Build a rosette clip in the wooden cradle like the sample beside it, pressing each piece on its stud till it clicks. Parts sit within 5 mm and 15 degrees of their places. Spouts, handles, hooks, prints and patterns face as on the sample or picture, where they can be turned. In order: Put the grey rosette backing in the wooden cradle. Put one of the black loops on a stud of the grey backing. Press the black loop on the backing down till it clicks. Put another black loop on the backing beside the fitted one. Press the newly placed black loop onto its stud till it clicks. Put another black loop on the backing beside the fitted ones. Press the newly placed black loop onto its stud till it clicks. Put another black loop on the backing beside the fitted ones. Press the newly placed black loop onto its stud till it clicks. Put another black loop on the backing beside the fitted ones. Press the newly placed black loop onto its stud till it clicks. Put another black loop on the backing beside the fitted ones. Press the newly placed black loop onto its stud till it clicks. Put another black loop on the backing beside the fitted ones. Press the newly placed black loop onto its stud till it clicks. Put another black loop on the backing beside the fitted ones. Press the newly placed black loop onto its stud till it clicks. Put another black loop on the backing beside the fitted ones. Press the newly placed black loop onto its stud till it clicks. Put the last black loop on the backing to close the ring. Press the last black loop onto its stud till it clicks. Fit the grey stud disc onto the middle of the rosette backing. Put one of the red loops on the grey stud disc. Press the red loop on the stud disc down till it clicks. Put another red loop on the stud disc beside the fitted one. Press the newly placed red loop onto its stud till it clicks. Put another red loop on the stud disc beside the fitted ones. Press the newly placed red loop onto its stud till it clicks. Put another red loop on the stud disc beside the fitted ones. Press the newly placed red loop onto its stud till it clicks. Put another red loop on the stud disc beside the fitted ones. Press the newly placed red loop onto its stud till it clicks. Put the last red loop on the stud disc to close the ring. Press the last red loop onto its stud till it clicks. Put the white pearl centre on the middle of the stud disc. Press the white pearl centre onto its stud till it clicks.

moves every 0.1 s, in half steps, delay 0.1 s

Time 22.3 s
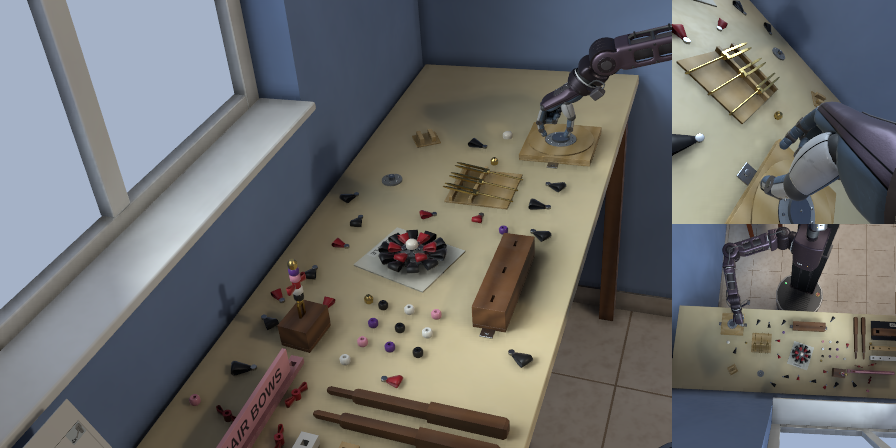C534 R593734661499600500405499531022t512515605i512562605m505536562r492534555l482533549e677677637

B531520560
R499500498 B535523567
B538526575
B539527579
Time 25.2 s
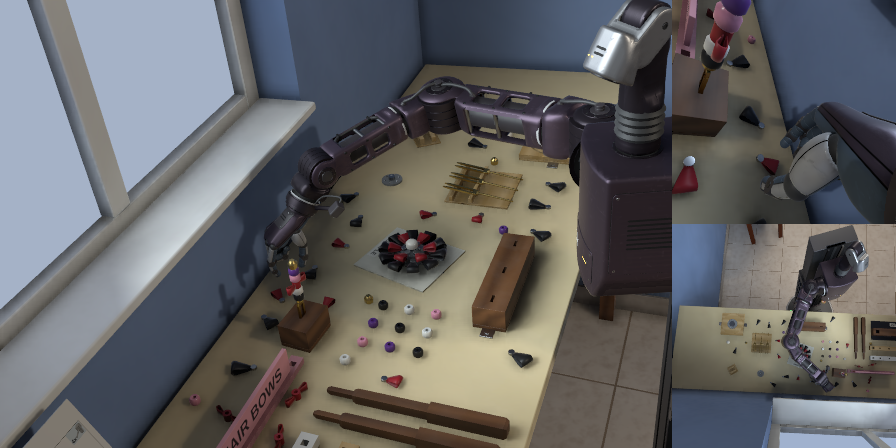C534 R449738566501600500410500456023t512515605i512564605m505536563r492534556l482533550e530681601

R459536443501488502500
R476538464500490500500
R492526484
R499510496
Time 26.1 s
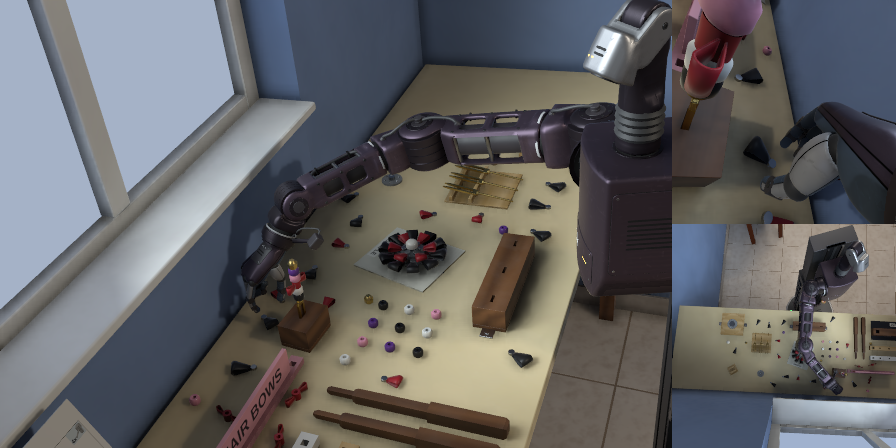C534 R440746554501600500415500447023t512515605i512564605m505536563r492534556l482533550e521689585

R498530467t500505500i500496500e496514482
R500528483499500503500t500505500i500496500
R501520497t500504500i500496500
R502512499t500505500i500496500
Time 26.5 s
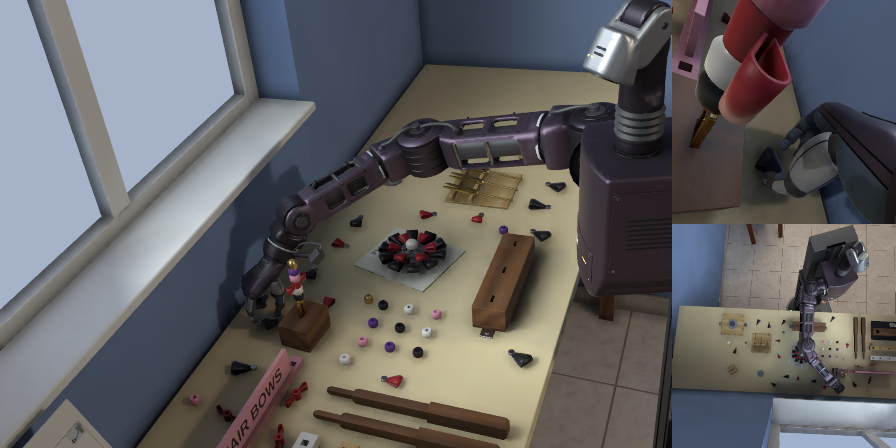C534 R439751549498600499415498448016t513520605i513560605m505536563r492534556l482533550e520691583

Rt500505500i500496500
Ri500496500
Rt500505500i500496500
Rt500505500i500496500
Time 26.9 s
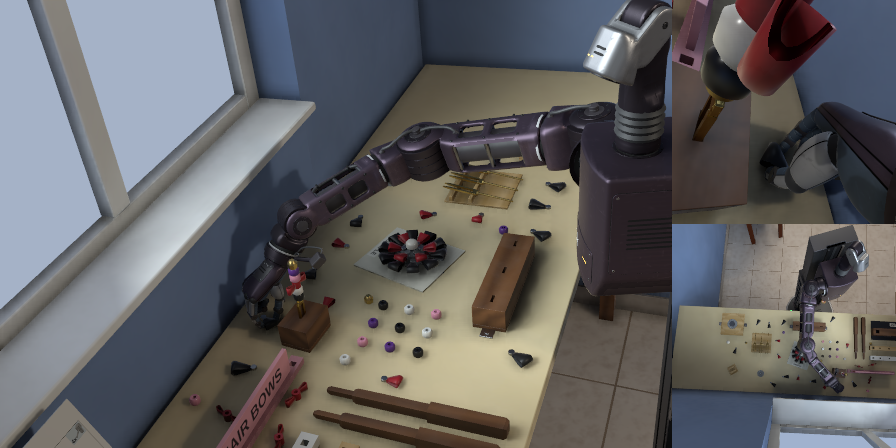C534 R439753549498600499415498448008t513525605i513556605m505536563r492534556l482533550e520692582

Rt500503499i500498499m500500499r500500499l500500499
Rm500500498r500500498l500500498
hold
R502488499m500500498r500500498
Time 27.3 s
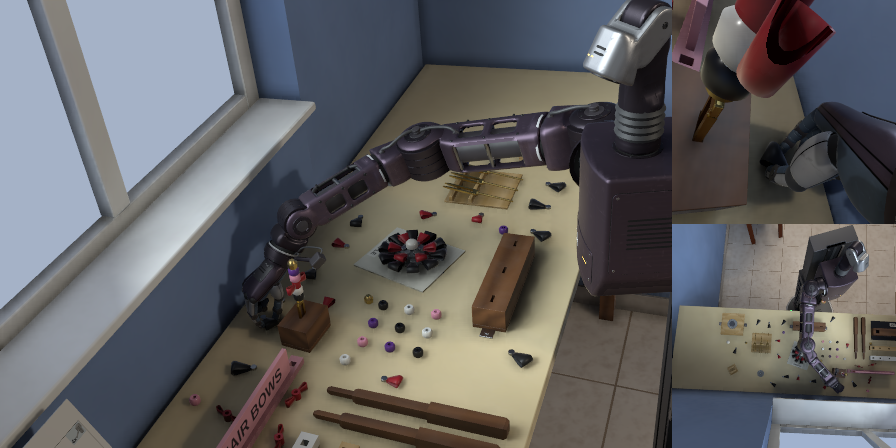C534 R439753549498600499415498448007t513526605i513555605m506536561r492534554l482533549e520692582

R502472499t500503499i500497500m500500498l500500499
R508452505500506500500
R524440519500518500500
R544440537500532500500
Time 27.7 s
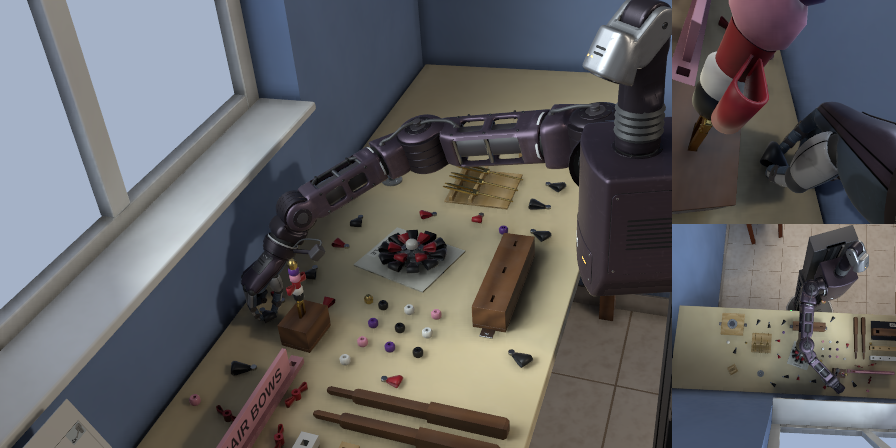C534 R440747550498600499414498450007t513527604i512555605m506537559r492534553l482533548e520689584

R563452555500538500500
R576468565500540500500e558448585
R580478570499542498500e564464579
R582486570499542498500e565476570
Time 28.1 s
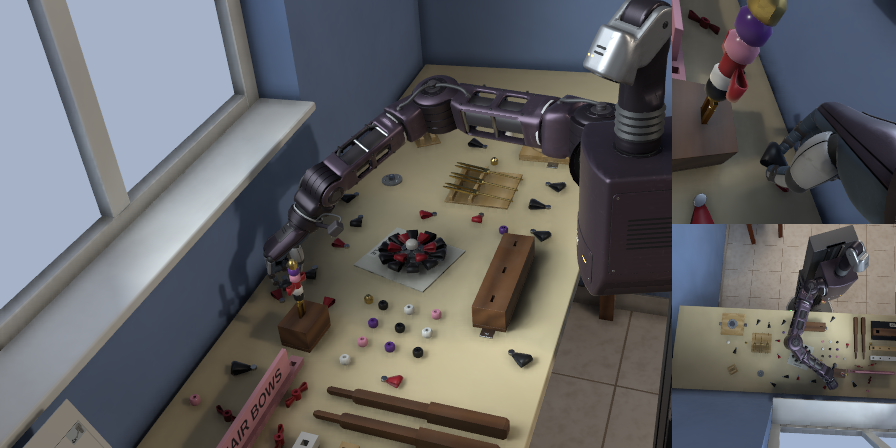C534 R452739561497600500404497473007t513526604i512555605m506537559r492534553l482533548e529678600

R582490572499542498500
R582490572499540498500
R582492572499540498500
R581494572501542497500
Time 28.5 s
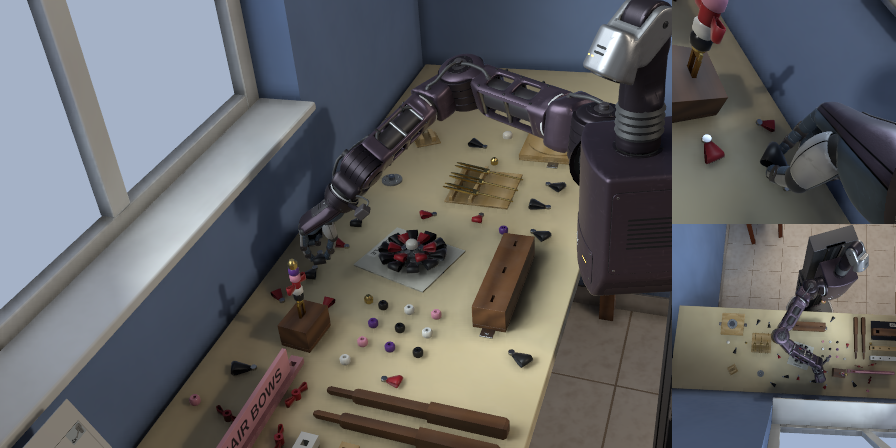C534 R467737575497600499400497500007t513526604i512555605m506537559r492534553l482533548e542675613

R581496572501542497500
R581494574501542497500
R583496573499542498500
R583496573500542500500
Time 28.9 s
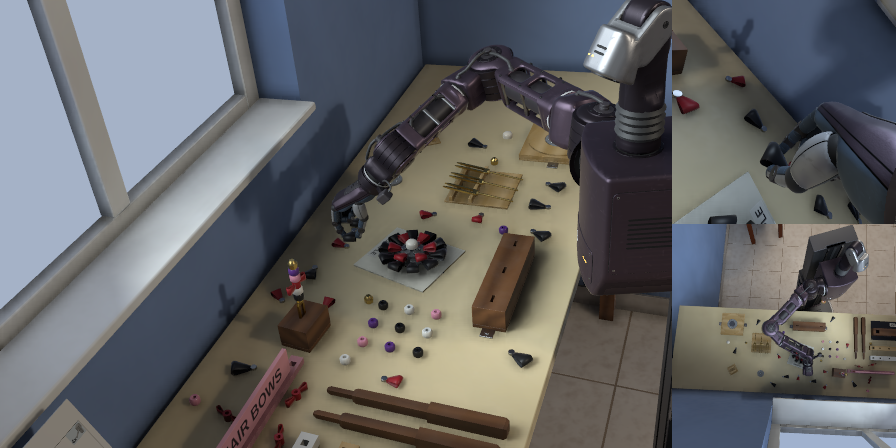C534 R483736590498600500404498527007t513526604i512555605m506537559r492534553l482533548e557676622

R581498572502540499500
R581498572501540497500
R581498572499540498500
R581498574499542498500
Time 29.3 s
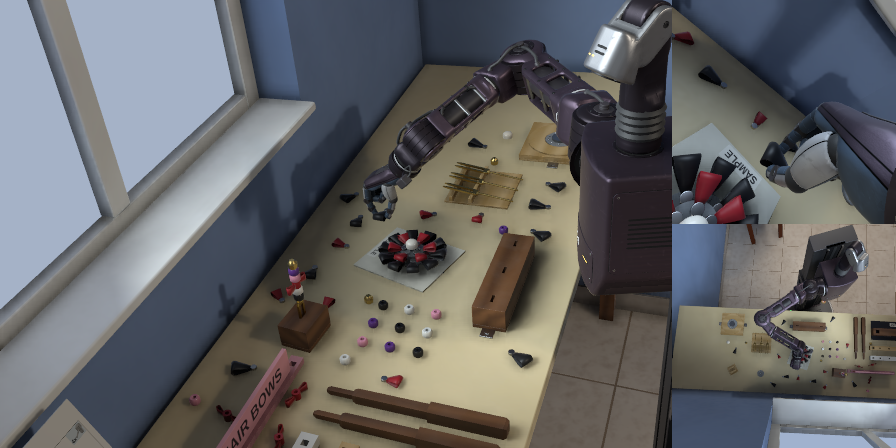C534 R498735604498600501415498552007t513526604i512555605m506537559r492534553l482533548e574677627

R581498574502542499500
R581498572502542499500
R581498572499540498500e581512495
R581500572499540498500e583516492
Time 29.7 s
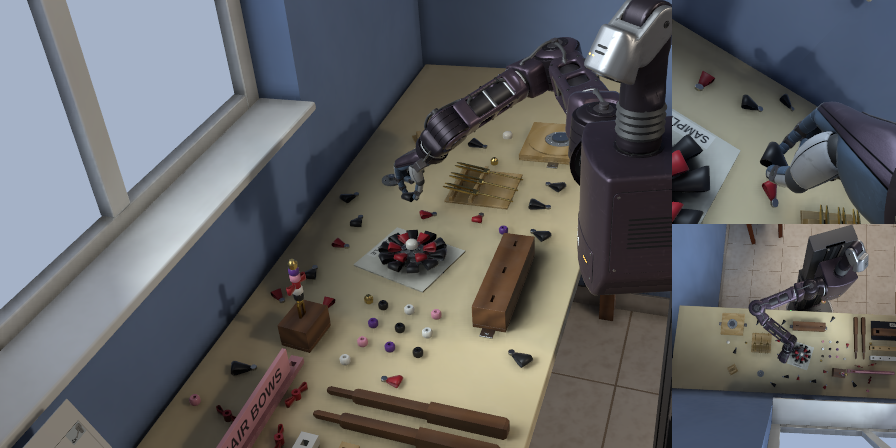C534 R514735619498600501432498574007t513526604i512555605m506537559r492534553l482533548e590679629

R581500572499540498500e577512490
R578500571500542500500e567494490
R578500571500542500500e560480488
R581502572502542499500
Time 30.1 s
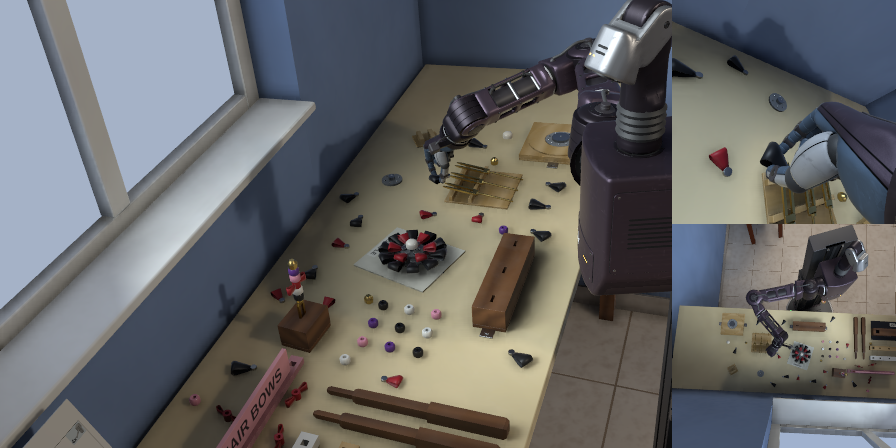C534 R530735633499600500455499589007t513526604i512555605m506537559r492534553l482533548e605680627

R581500572501540497500
R579500573501540497500
R579500575500540500500
R579502573500540500500e515420488
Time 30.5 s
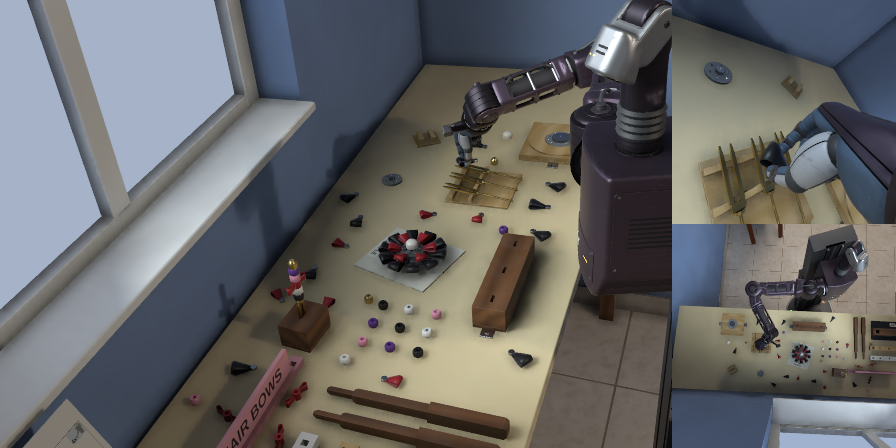C534 R545735648500600501481499598007t513526604i512555605m506537559r492534553l482533548e616678624

R579502573500540500500
R581500574501544497500
R582500576502544499500
R581504572500542500500
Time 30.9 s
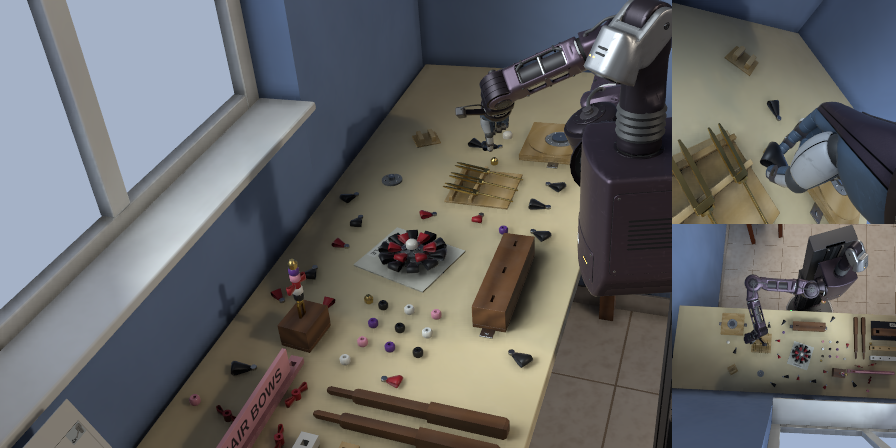C534 R559736660500600500505500600007t513526604i512555605m506537559r492534553l482533548e620667622

R581506574500540500500
R579506573500540500500
R581508572501540497500
R578510571501542497500
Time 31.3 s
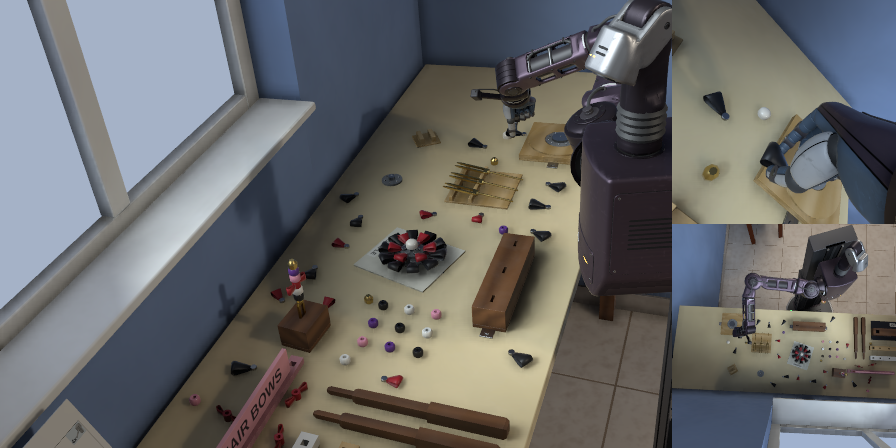C534 R575737675499600500532500595007t513526604i512555605m506537559r492534553l482533548e622666621

R578516571500542500500
R566522563500538500500
R549532546502530499500
R526530524502520499500
